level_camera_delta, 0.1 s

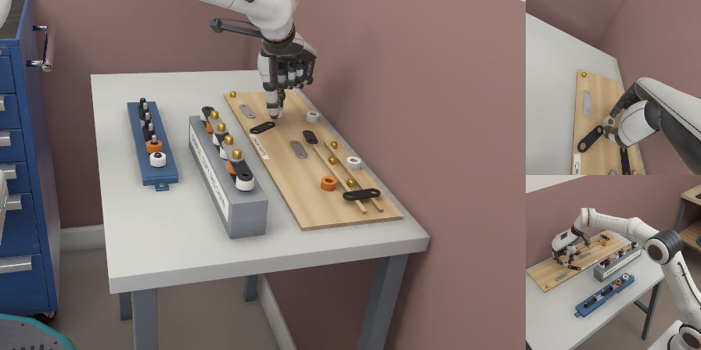R 71 493 1140, 8 100 -2, 26 -1 96, 10, tips 22 44 176, 22 89 178, 10 63 90, -14 59 81, -31 59 73. Base. Camera 1392, 4 51 86, 100 -8 0

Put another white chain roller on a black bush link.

R437491500500503500490t501509498i501491498m500502499r500501499l500501499 B500500500
